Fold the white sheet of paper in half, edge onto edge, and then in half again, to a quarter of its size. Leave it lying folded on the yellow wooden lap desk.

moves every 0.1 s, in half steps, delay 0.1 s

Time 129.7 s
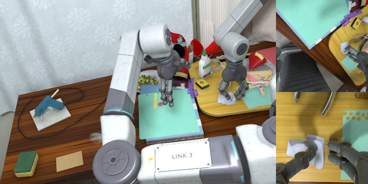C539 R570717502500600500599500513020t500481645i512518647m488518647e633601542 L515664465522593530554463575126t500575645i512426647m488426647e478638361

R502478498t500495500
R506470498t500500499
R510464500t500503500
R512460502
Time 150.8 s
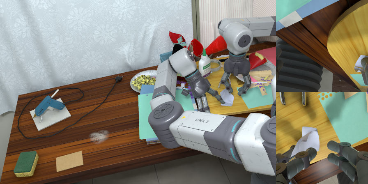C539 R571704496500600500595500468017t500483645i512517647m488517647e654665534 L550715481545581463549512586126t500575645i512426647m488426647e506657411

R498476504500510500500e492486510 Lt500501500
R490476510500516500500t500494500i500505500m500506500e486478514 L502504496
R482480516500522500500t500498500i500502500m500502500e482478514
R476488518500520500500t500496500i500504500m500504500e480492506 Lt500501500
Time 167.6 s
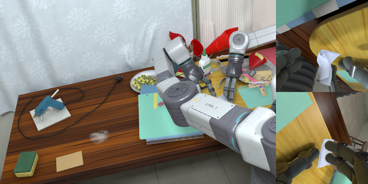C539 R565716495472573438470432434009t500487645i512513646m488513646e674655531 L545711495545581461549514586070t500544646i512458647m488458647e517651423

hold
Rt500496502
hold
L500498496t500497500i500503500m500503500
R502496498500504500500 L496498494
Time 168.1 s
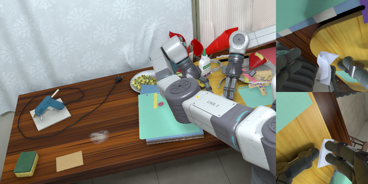C539 R565716495472573438470432434009t500487646i512513646m488513646e674655531 L543710496544581462549514586069t500544646i512458647m488458647e519649424

R502496500500508500500 L490500490t500489499i500508499m500508499
R504494500498510502500t500496501 L486498484t500496500i500504500m500504500
R504494500498512502500 L484498478t500493499i500506499m500506499
R504494500500512500500 L484498474t500485497i500513498m500513498
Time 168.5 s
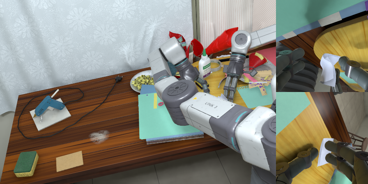C539 R565715495468572439466431436011t500485646i512513646m488513646e676653531 L541710494544581462549514586056t500537645i512464646m488464646e517650423

R504494498498512500500 L483500470t500496500i500504500m500504500
R504496498498512502500t500499500 L487500470t500497500i500503500m500503500
R504496498498514502500t500502499 L491502468t500502501i500500501m500500501
R502496498498514502500t500503499 L497504468t500498500
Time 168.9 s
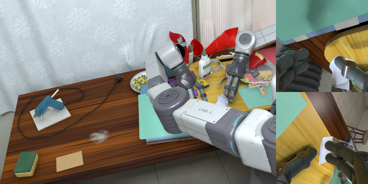C539 R566715496462571441461430440012t500483646i512513646m488513646e678648531 L537711488544581462549514586042t500529645i512470646m488470646e510651418

R502496498498512502500 L501506468t500500501
R502496498498512502500 L507506470t500498500i500502500m500502500
R502496498500512502500 L513506472t500488497i500509498m500509498
R502498498500512502500 L518506476t500496500i500504500m500504500
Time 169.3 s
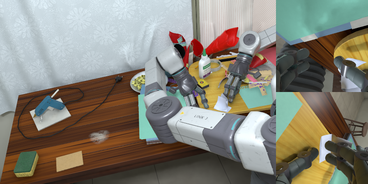C539 R566714496455570444456429445010t500486646i512513646m488513646e681643532 L538713482544581462549514586039t500528645i512472646m488472646e505654412

R504498498498512502500 L520506480t500497501i500503501m500503501
R504498496498512502500 L522508486t500500502i500502501m500502501
R502496498498512500500 L522506490t500497501i500503501m500503501
R502496498498510500500 L520504496t500496500i500504500m500504500
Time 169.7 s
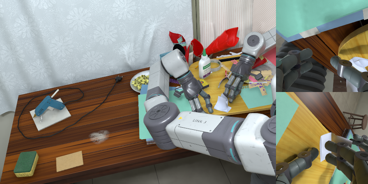C539 R566714496450569448453427450010t500486646i512513646m488513646e682637532 L542715479544581462549514586028t500522645i512477646m488477646e503656408

R502496498500508502500 L518504500t500495500i500505500m500505500
L516502502t500496500i500505500m500505500
L514502502i500505500m500505500
R500498498500500500500 L510500502t500494498i500504499m500504499
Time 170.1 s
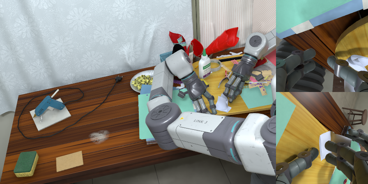C539 R566714496447568450451427453010t500486646i512513646m488513646e682634532 L546716479544581462549514586018t500517645i512482647m488482647e504657409

L508498500t500488495i500509497m500509497
L504498498t500499500i500501500m500501500
R502496498 Lt500505502
Lt500507503
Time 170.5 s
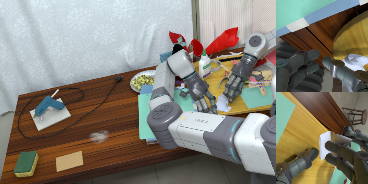C539 R566714496447568450451427453010t500486646i512513646m488513646e682634532 L547716480544581462549514586007t500511643i512487645m488487645e505657410

hold
Rt500502500i500498501m500498501
R504498498t500503499i500499500m500499500 L506496500502500498500
Rt500504498i500498499m500498499 L510496502
R506500498t500504500i500496500m500496500 L512496504
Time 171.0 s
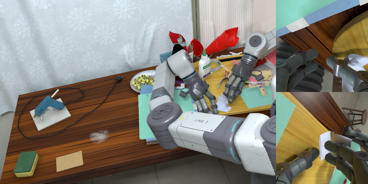C539 R566714496447568450451427453007t500487645i512512647m488512647e682634532 L548716480545581462549513586014t500516645i512485646m488485646e505658410

R506502496t500503501 L510498506
R506500496t500503501i500496501m500496501 L510498508
R504498496t500504500i500495500m500495500 L512498508
Rt500502499i500498499m500498499 L512496506
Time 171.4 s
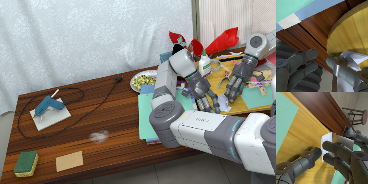C539 R567715496447568450451427453000t500491646i512508647m488508647e682633532 L550716482545581462549513586014t500516645i512485646m488485646e507658411

Rt500504499i500497499m500497499 L510496506
R502498498t500503499i500498499m500498499 L508496506
L508498506
L508498504
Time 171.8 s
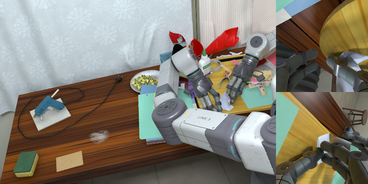C539 R567715496447568450451427453000t500495645i512505646m488505646e682633532 L552716484545581462549513586014t500516646i512485646m488485646e509657413

L506498502
hold
L502496498
hold
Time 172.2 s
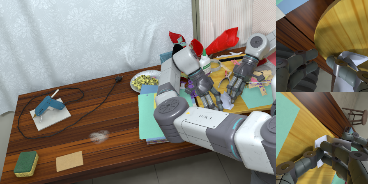C539 R567715496447568450451427453000t500495645i512505646m488505646e682633532 L553716485545581462549513586014t500516646i512485646m488485646e510657415

hold
R498498496
R496500494
R494500492
R492500492
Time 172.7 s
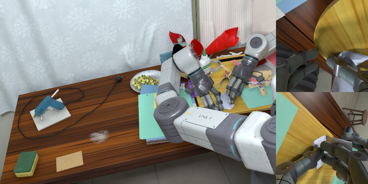C539 R567716495447568450451427453000t500495645i512505646m488505646e682634532 L553716485545581462549513586014t500516646i512485646m488485646e510657415

R492500492
R496500494
R500500494
R500502496
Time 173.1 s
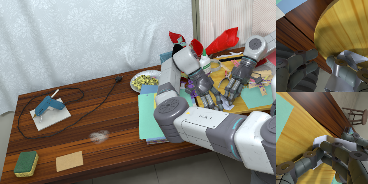C539 R565716494447568450451427453000t500495645i512505646m488505646e682638532 L553716485545581462549513586014t500516646i512485646m488485646e510657415

R500502498
R502502498
hold
hold
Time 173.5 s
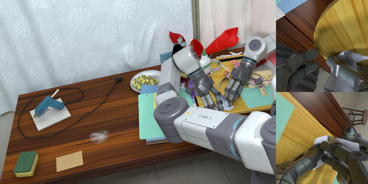C539 R565717494447568450451427453000t500495645i512505646m488505646e682639531 L553716485545581462549513586014t500516645i512485646m488485646e510657415

hold
R500498498500504500500 L488494494
R500500498500508500500 L474488491
R502500496500512500500 L456480501
R502498496500514500500 L446476515
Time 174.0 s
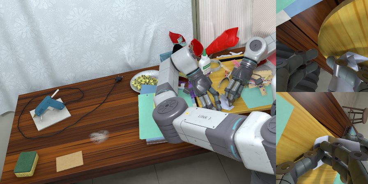C539 R565717494446568451449427454000t500496644i512505646m488505646e682639532 L551715484545581462549513586014t500516646i512485646m488485646e509657414

R502498498500512500500 L449476531
R502498498500510500500 L457480541
L473486545
L487492536
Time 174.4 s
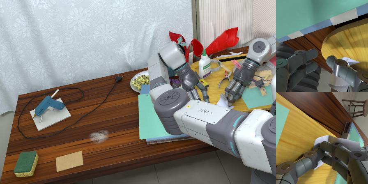C539 R565717494442568456445427459000t500496644i512505646m488505646e682635532 L540711490546581462549513586014t500516646i512485646m488485646e512652419

R500498498 L494494518
hold
hold
hold
